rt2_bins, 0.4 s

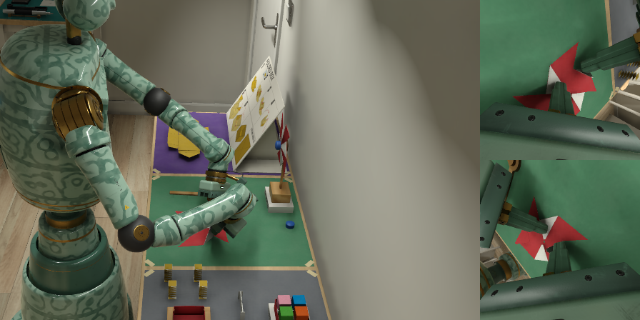R 430 -230 34, -15 48 -86, 64 -62 -46, 0. L 427 -164 17, -19 -50 -85, -68 -55 48, 0. Base. Camera 84 -1557 1162, 24 81 -54, 97 -24 8

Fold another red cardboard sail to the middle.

0 114 141 115 128 128 128 255 128 128 128 128 128 128 255 128 128 128
